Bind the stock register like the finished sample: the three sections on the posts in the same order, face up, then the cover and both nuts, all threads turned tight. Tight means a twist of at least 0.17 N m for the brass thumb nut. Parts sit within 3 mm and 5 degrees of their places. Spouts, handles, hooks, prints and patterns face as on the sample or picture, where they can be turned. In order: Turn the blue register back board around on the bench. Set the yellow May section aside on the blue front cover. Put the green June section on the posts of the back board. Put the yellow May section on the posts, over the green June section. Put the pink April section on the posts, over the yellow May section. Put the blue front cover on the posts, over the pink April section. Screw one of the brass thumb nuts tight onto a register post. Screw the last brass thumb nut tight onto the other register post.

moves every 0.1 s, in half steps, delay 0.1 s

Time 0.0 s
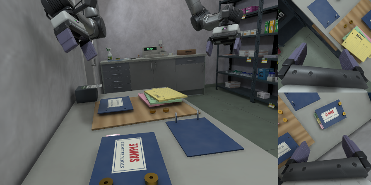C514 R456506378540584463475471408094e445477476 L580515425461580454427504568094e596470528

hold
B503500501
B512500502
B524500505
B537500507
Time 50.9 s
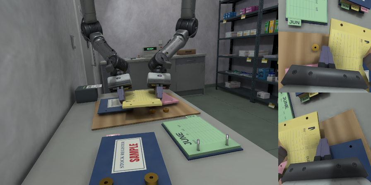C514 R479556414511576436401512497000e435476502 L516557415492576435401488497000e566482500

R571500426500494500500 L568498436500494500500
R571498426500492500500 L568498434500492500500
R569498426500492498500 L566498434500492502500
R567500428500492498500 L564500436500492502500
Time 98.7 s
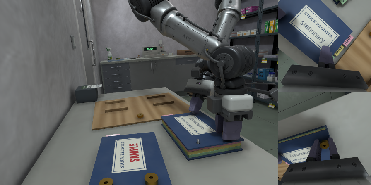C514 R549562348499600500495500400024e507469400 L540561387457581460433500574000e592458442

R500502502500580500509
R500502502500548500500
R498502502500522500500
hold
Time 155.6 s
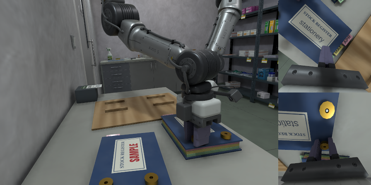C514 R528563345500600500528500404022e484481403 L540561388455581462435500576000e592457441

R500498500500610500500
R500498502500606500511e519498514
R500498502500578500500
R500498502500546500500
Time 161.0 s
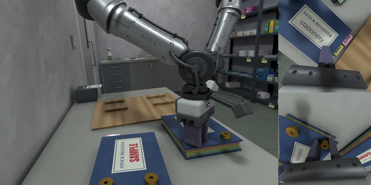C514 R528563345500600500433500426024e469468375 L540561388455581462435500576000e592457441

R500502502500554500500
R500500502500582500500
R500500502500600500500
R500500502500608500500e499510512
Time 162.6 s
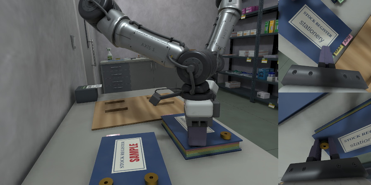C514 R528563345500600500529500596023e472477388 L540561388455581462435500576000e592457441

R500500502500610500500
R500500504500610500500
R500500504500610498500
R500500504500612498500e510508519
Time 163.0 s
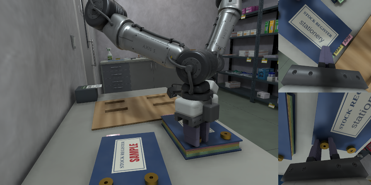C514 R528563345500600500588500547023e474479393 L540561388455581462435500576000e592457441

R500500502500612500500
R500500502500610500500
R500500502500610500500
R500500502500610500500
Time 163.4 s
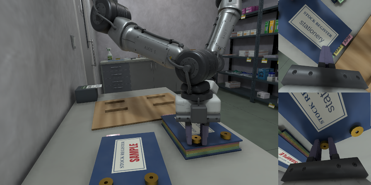C514 R528563345500600500596500471022e477480398 L540561388455581462435500576000e592457441

R500500502500610500500
R500500502500610500500
R500500502500610498500
R500500502500610498500
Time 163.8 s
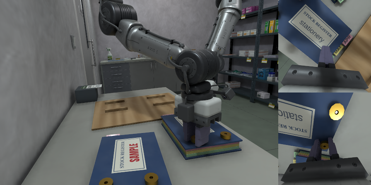C514 R528563345500600500547500412022e482481402 L540561388455581462435500576000e592457441

R500500502500610500500
R500500502500610500500e523498514
R500500502500606500510
R500500502500580500500
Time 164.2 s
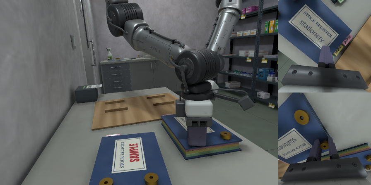C514 R528563345500600500471500404022e487481406 L540561388455581462435500576000e592457441

R500500502500548500500
R500500502500520500500
hold
R500500502
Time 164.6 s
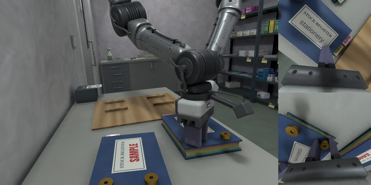C514 R528563345500600500435500424031e490480407 L540561388455581462435500576000e592457441

hold
hold
hold
R500500500500470500500
R500500500500438500500
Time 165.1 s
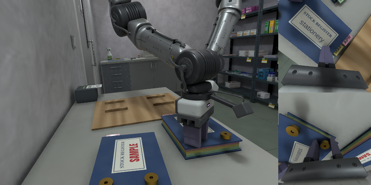C514 R528563345500600500436500423032e490480408 L540561388455581462435500576000e592457441

R498500502500412500500
R498500502502398500500
R500500502502390500500
R500500500500390500500e470502477
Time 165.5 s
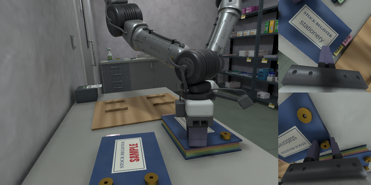C514 R528563345500600500496500400032e486481406 L540561388455581462435500576000e592457441

R500502502500390500500
R498502500500390500500
R500500500500390498500
R498500502500390500500
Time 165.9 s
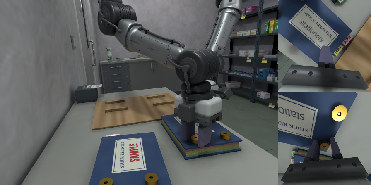C514 R528563345500600499568500427032e481481401 L540561388455581462435500576000e592457441

R498500502500390500500
R502500500502392500500
R500500500502390500500
R500500502500390500500
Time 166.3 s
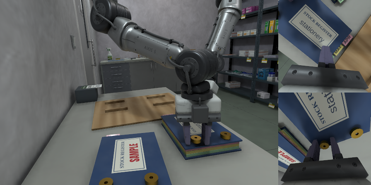C514 R528563345500600500600500496032e477480397 L540561388455581462435500576000e592457441

R498500502500390500500
R500500502500390500500
R500500500500390500500
R500502502500390500500
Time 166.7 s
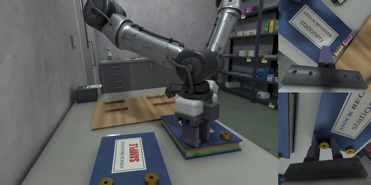C514 R528563345500600500573500568032e473479392 L540561388455581462435500576000e592457441

R500500500500392500500
R500500502500392500500
R498500502500390500500
R500500502500390500500
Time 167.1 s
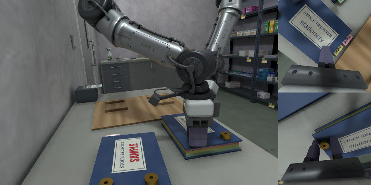C514 R528563345500600500504500600032e471477388 L540561388455581462435500576000e592457441

R500500500500390500500
R500502502502390500500
R498502500500390500500
R500500502500390500500
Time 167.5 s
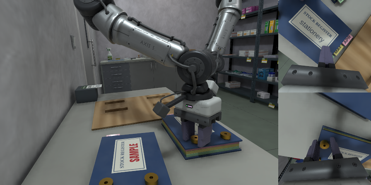C514 R528563345500600500432500574032e470474383 L540561388455581462435500576000e592457441

R500500502500390500500
R500500500500390500500
R498500502500390500500
R500500502500390500500
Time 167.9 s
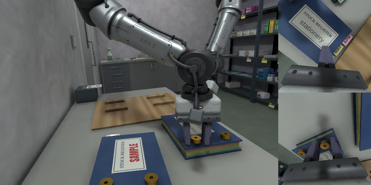C514 R528563345500600500400500504032e469471379 L540561388455581462435500576000e592457441

R500502502500390500500
R500500500500396500486
R498500500500424500500
R500500500500456500500
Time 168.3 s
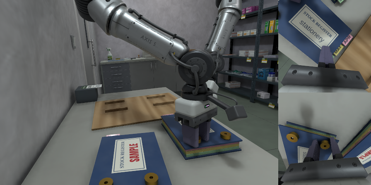C514 R528563345500600500424500435031e469469376 L540561388455581462435500576000e592457441

R500500502500482500500
R500500502500498500500
R500500502500526500500
R500500502500554500500e500502502
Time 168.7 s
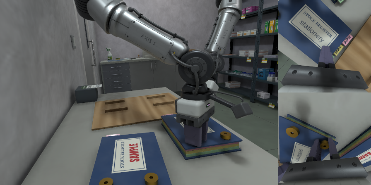C514 R528563345500600500431500428023e469468375 L540561388455581462435500576000e592457441

R500500502500582500500
R500500502500600500500
R500500504502608500500
R502500504502610500500
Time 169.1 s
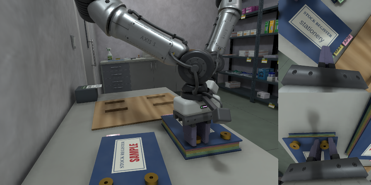C514 R528563345500600499402500480023e469469377 L540561388455581462435500576000e592457441

R502500502500610500500
R502500502500612500500
R500500502500610500500
R500500502500610500500
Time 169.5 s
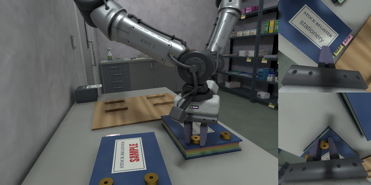C514 R528563345500600500417500555022e469472380 L540561388455581462435500576000e592457441

R500500502500610500500
R500500502500610500500
R500500502500610498500
R500500502500610498500
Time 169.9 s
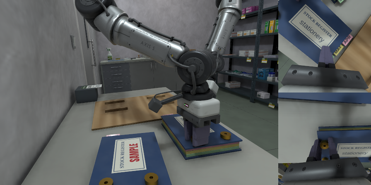C514 R528563345500600500480500598022e470475385 L540561388455581462435500576000e592457441

R500500502500612500500
R500500502500612500500
R500500502500610500500
R500500502500610500500
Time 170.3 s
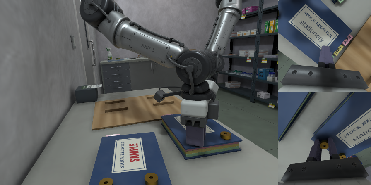C514 R528563345500600500556500583022e472477390 L540561388455581462435500576000e592457441

R500500502500610500500
R500500504500610500500
R500500504500610500500e512508519
R502500504502610498500
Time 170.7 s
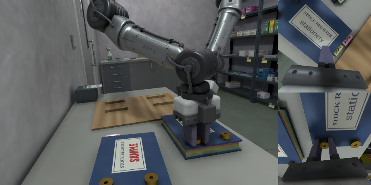C514 R528563345500600499598500520022e475479395 L540561388455581462435500576000e592457441

R502500504500610498500
R502500504500612500500
R502500504500612498500
R502500502500610498500
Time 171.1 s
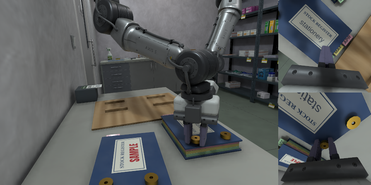C514 R528563345500600500583500444022e478480399 L540561388455581462435500576000e592457441

R502500502500610498500
R502500502500610498500
R502500502500610500500
R502500502500610500500
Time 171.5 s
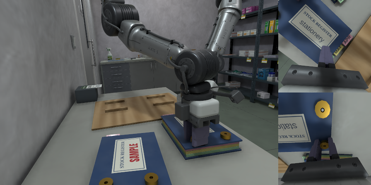C514 R528563345500600500519500402022e483481403 L540561388455581462435500576000e592457441

R502500502500610498500e521498514
R502498502500606498510
R502498502500580500500
R502500502500548500500
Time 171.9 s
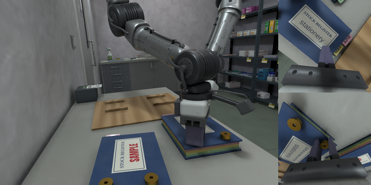C514 R528563345500600500447500415023e488480407 L540561388455581462435500576000e592457441

R500500500500520500500
hold
hold
hold
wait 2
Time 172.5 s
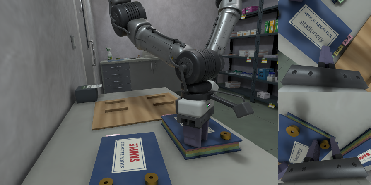C514 R528563345500600500435500424032e490480407 L540561388455581462435500576000e592457441

R500500502500470500500
R500500502500438500500
R498500502500412500500
R498500500500398500500
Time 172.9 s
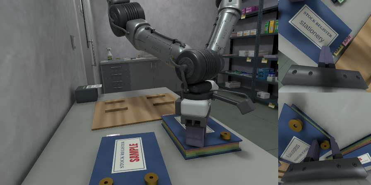C514 R528563345500600500459500409032e489480407 L540561388455581462435500576000e592457441

R500502502500392500500
R500502500500390500500
R500500502502390500500e470502475
R498500500502390500500
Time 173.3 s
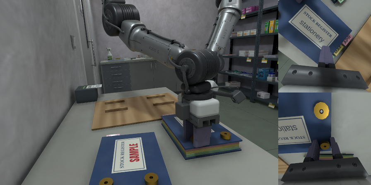C514 R528563345500600499534499406032e484481404 L540561388455581462435500576000e592457441

R498500500500390500500
R500500502500390500500
R500500502500390500500
R500500500500390500500
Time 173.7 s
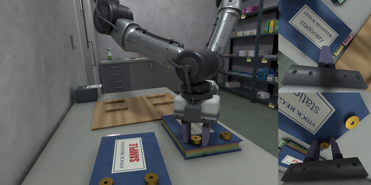C514 R528563345500600500591500458032e478481399 L540561388455581462435500576000e592457441

R500500500500390500500
R500500502502390500500
R498500502502390500500
R500500500500390500500
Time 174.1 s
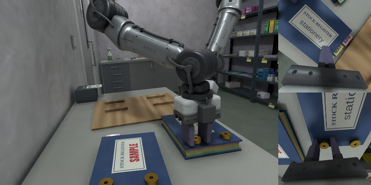C514 R528563345500600500594500535032e475480395 L540561388455581462435500576000e592457441

R500502502500390500500
R500502502500390500500
R500500500500390500500
R498500500500390500500
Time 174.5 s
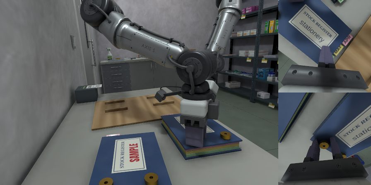C514 R528563345500600500542500591032e472478390 L540561388455581462435500576000e592457441

R498500502500390500500
R500500502500390500500
R500500502500390500500
R500500502500390500500
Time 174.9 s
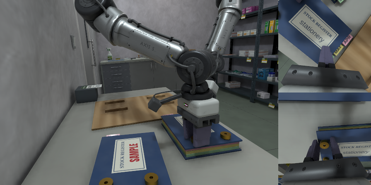C514 R528563345500600500465501594032e470475385 L540561388455581462435500576000e592457441

R498500500500390500500
R500500502500390500500
R500500500500390500500
R500500500500390500500
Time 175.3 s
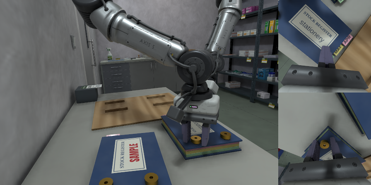C514 R528563345500600500409501542032e469473381 L540561388455581462435500576000e592457441

R500502502500390502500
R498502502500390502500
R500500502500390500500
R498500500500396500484
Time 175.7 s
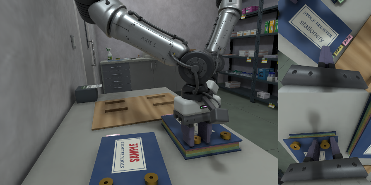C514 R528563345500600499406500465032e469470377 L540561388455581462435500576000e592457441

R500500502500424500500
R500500500502456500500
R500500502502482500500
R500502502500500500500
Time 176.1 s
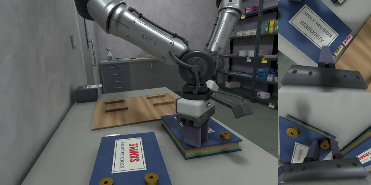C514 R528563345500600500433500426028e469468375 L540561388455581462435500576000e592457441

R500500502500528500500
R500500502500556500500
R500500502500584500492
R500500502500604500500
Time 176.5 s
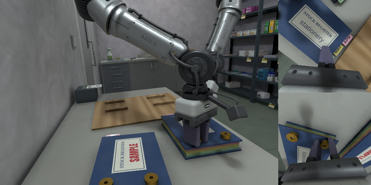C514 R528563345500600500416500446023e469469375 L540561388455581462435500576000e592457441

R500500504500614500500e501508514
R502500504500616500500
R502500502500616500500
R502500502500616498500
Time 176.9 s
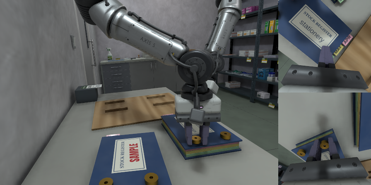C514 R528563345500600500403500523023e469471378 L540561388455581462435500576000e592457441

R502500502500616498500
R502500502500616498500
R502500502500618498500
R502500502500618500500
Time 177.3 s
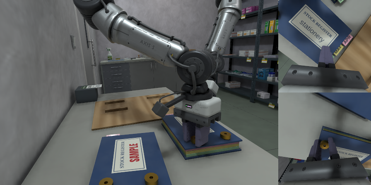C514 R528563345500600500450500587023e470473383 L540561388455581462435500576000e592457441

R502500502500618498500
R502500502500616498500
R502500502500616500500
R502500502500618500500
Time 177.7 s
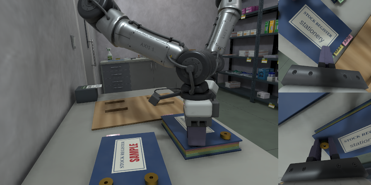C514 R528563345500600500529500596023e471476388 L540561388455581462435500576000e592457441

R502500502500618500500
R502500502500618498500
R502500502500618498500
R502500502500618498500
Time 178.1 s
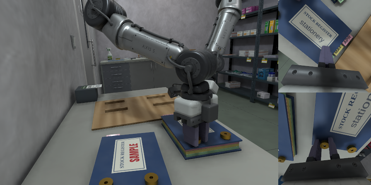C514 R528563345500600500590500543023e474479393 L540561388455581462435500576000e592457441

R502500502500618500500e514508519
R502500502500618500500
R502500500500616498500
R502500500500616498500
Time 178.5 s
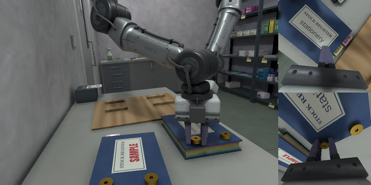C514 R528563345500600500593500464024e477480397 L540561388455581462435500576000e592457441

R500500500500620500500
R500500502500616500500
R500500502500600500500
R500500500500578500500
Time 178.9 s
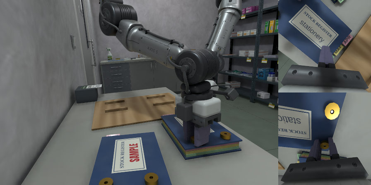C514 R528563345500600500539500408024e482481402 L540561388455581462435500576000e592457441

R500500500500548500500
hold
hold
hold
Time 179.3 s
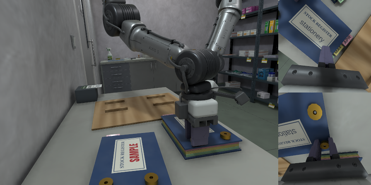C514 R528563345500600500512500401024e484481404 L540561388455581462435500576000e592457441

R500500502500530500500
R500500502500560500500
R500500502500580500500
R498500502500586500500
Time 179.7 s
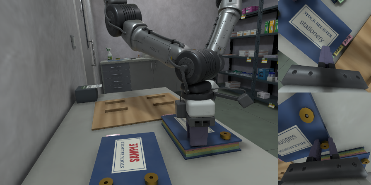C514 R528563345501600500492500400023e486481405 L540561388455581462435500576000e592457441

R498500502500578500504e513498507
R500500502500564500500
R500502504502538500500
hold
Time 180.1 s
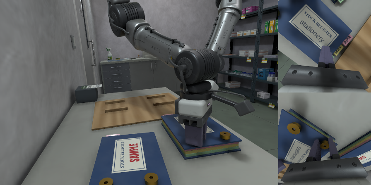C514 R528563345501600499440500420024e489480407 L540561388455581462435500576000e592457441

hold
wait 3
R500502504500502500506
R500500504
R500498504500500500510
